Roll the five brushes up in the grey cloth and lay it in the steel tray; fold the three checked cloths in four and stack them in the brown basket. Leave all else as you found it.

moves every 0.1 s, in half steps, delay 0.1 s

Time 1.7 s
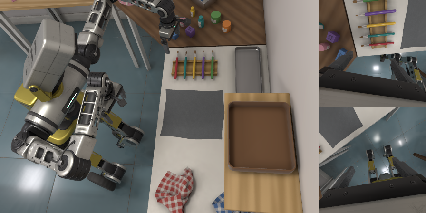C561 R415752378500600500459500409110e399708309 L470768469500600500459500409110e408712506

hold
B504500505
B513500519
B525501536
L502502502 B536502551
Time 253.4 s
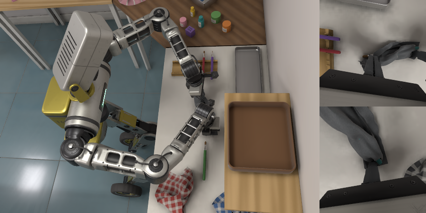C561 R504808369504600501599496490000e458743312 L500795410518598498483501401002e461735477

L482518499
L482518499499496497500
L485518498499494497500
L485518498
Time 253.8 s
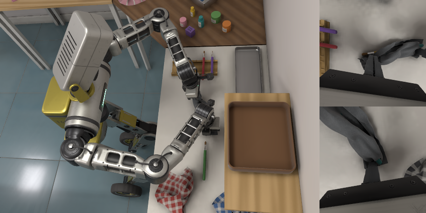C561 R504808369504600501599496490000e458743312 L496799410520598498487500401002e460737478

L485516498498496499500
L487512499498496499500
L491510499
L496506500500498500500
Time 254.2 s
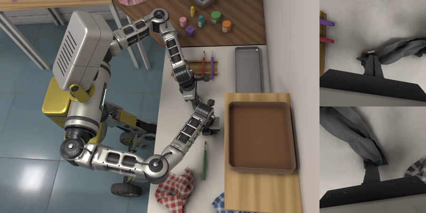C561 R504808369504600501599496490000e458743312 L493802410521598498490500401002e459739479

L497504501
hold
hold
hold
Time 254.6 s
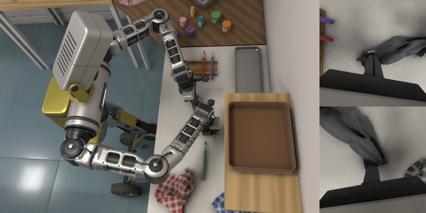C561 R504808369504600501599496490000e458743312 L493803410521598498491500400002e459740479

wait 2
L498500499
L495500497
L491502495
L490504494
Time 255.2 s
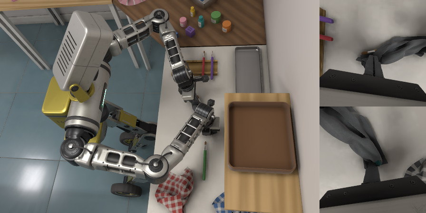C561 R504808369504600501599496490000e458743312 L492803409521598498490500400002e459740479

L485504494
L483502493
L485502494
L487504495
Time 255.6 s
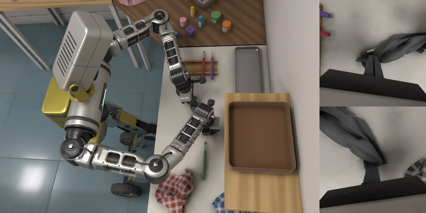C561 R504808369504600501599496490000e458743312 L489803408521598498490500400002e460740479

L490504497
L495502497
L497500498
hold
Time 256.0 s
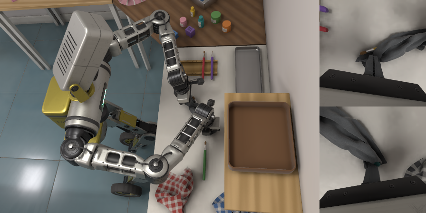C561 R504808369504600501599496490000e458743312 L487804407521598498491500400002e460741478

hold
hold
hold
L502500501500500500520
hold
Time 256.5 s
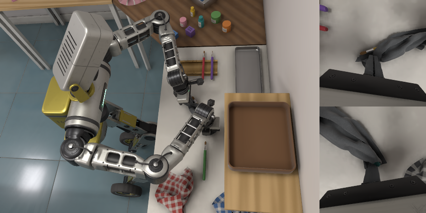C561 R504808369504600501599496490000e458743312 L487804407521598498490500400005e460741478

hold
hold
hold
hold
hold
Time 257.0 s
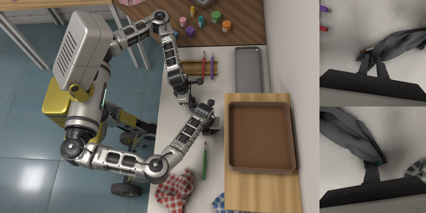C561 R504808369504600501599496490000e458743312 L487804407521598498490500400022e460741478

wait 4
L498494499502504501500
L497486501502506504500
L499480502502512504500e501484498
L501478503502516504500e500482500
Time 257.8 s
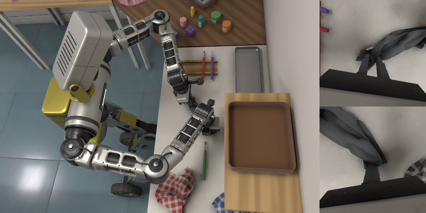C561 R504808369504600501599496490000e458743312 L486802407520598498488501401022e460740478

L501478503503522506500e500484500
L502480504503526506500e500488500
L505488503504530505500e500492500
L506496501504532505500e502496497
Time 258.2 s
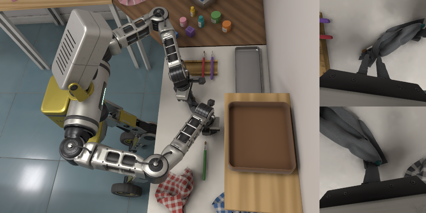C561 R504808369504600501599496490000e458742313 L487797408516599498472502404022e460736479

L507500500502532504500
L507502500502530504500
L510500499502530504500
L510502499502532504500
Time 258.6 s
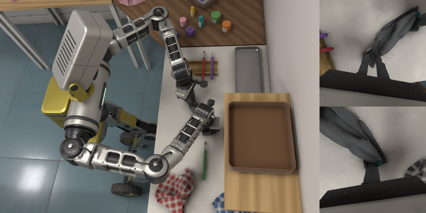C561 R504808369504600501599496490000e458742312 L488797408512599497450503413022e460736478

L509502501502532504500
L509502501504530505497
L507502500504532505500
L509502501502532504500
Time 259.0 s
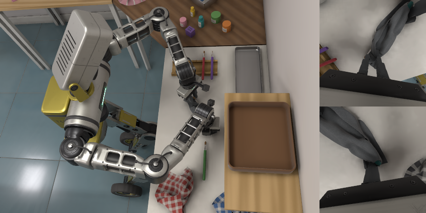C561 R504808369504600501599496490000e458742313 L490797408507600497429503430019e461736477

L509502501502530504500e505494491
L509502501503530502500e505492491
L509500501503532502500
L506502501504532505500
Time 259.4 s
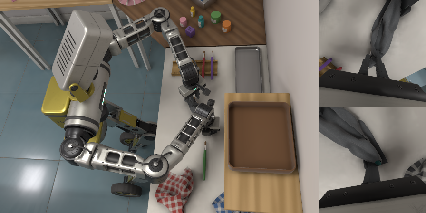C561 R504808369504600501599496490000e458742312 L492797408505600497416503446019e461735476

L507502500504530505500
L509502501502528504500
L506500501502524504500
L504500500501520503500
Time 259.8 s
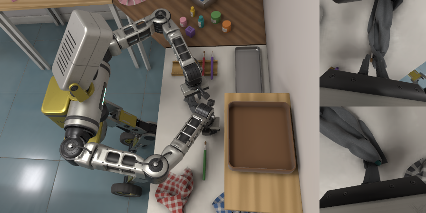C561 R504808369504600501599496490000e458742312 L494798408501600499406501467019e462735474

L504500500502514501500
L504502500502508501500
L503502499500504500500
L500500500
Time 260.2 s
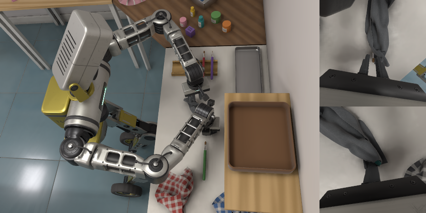C561 R504808369504600501599496490000e458742312 L494798408500600500402500478019e463735473

hold
hold
L503504502500496500500
L504506505500492500500
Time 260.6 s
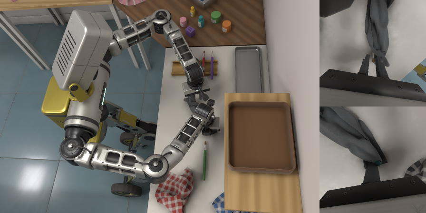C561 R504808369504600501599496490000e458742312 L494798408500600500402500479019e463735473

L507510508500486500500
L510514511500480500500
L510518511500480500500
L507518508500486500500
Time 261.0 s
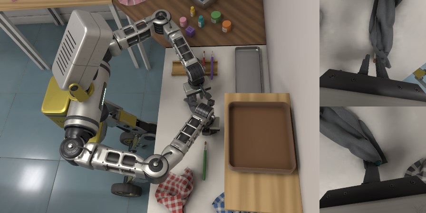C561 R504808369504600501599496490000e458742312 L496800410500600500405500469019e463736474

L502518504500492500500
L500516500
L498514499
L498514499
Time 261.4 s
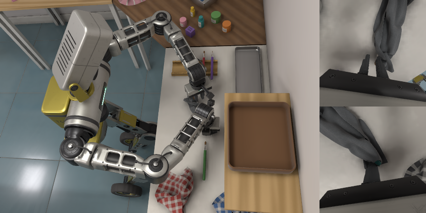C561 R504808369504600501599496490000e458742312 L496803411500600500407500462019e462738474

L495510497
L493506496
L490504497500498500500
L489504496
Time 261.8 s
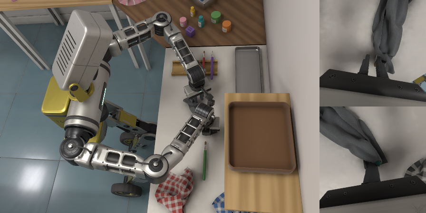C561 R504808369504600501599496490000e458742312 L495805411500600500407500462019e462739474

L490504497e502496497
L493506496
L497508498
L498512499
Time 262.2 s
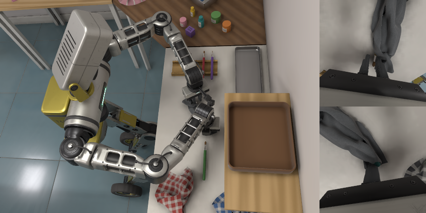C561 R504808369504600501599496490000e458742313 L493806410500600500408500461019e462739474

L500514500
hold
L501514503
L502512504503500499500
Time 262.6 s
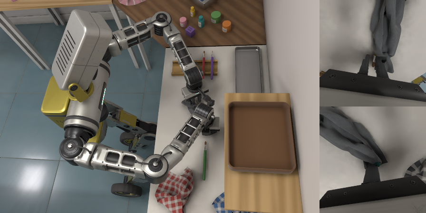C561 R504808369504600501599496490000e458742313 L493807409500600499408500462019e462739474

R499508497
hold
R499506497
hold
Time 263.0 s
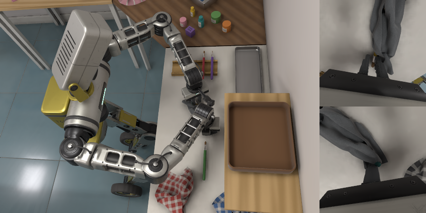C561 R504808369504600501599496490000e458742312 L493807409500600500408500462019e462739474

hold
hold
L501510503
L499510502
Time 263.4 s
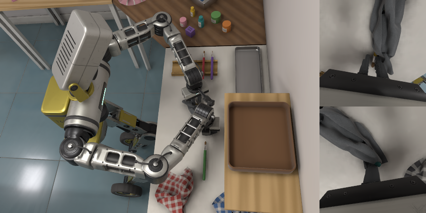C561 R504808369504600501599496490000e458742312 L493807409500600500408500462019e462739474

L498510503
L496510502
L497508501
L498508499
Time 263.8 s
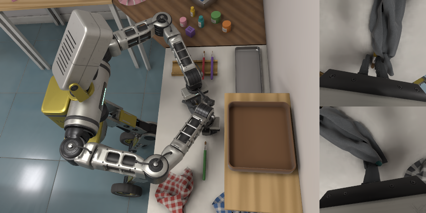C561 R504808369504600501599496490000e458742312 L492808410500600500408500462019e462740474

L498508499
L498510499
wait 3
L497506501
L497504501500500500497
hold
